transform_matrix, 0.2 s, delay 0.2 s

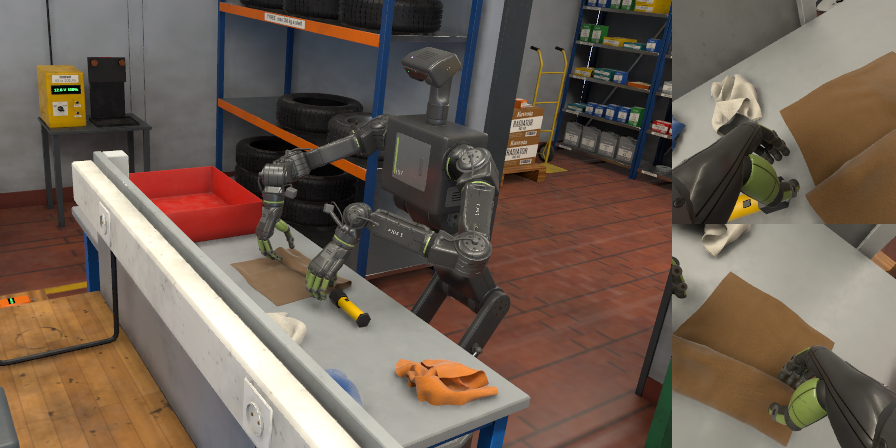R 476 -70 897, -54 12 -83, 84 8 -54, 35, tips 15 22 125, 21 71 126, 4 72 126, -12 73 122, -28 75 110. L 484 166 889, -22 -19 -96, -97 -8 24, 36, tips 15 -21 125, 21 -72 126, 4 -72 125, -12 -73 122, -28 -74 109. Base. Camera 1341 1493 1670, -52 -78 -36, -85 53 8
right matrix: 0.000 0.839 -0.544 0.476 0.989 0.080 0.123 -0.070 0.147 -0.538 -0.830 0.897; gripper: 0.035; thumb: 0.015 0.022 0.125; index: 0.021 0.071 0.126; middle: 0.004 0.072 0.126; ring: -0.012 0.073 0.122; little: -0.028 0.075 0.110
left matrix: 0.124 -0.967 -0.223 0.484 -0.978 -0.080 -0.194 0.166 0.170 0.242 -0.955 0.889; gripper: 0.036; thumb: 0.015 -0.021 0.125; index: 0.021 -0.072 0.126; middle: 0.004 -0.072 0.125; ring: -0.012 -0.073 0.122; little: -0.028 -0.074 0.109
base: 0.000 0.000 0.000

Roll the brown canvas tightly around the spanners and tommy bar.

right matrix: -0.060 0.897 -0.438 0.471 0.988 0.115 0.102 -0.071 0.142 -0.427 -0.893 0.909; index: 0.021 0.072 0.126
left matrix: 0.081 -0.984 -0.157 0.475 -0.985 -0.055 -0.165 0.142 0.154 0.168 -0.974 0.907; middle: 0.004 -0.072 0.126
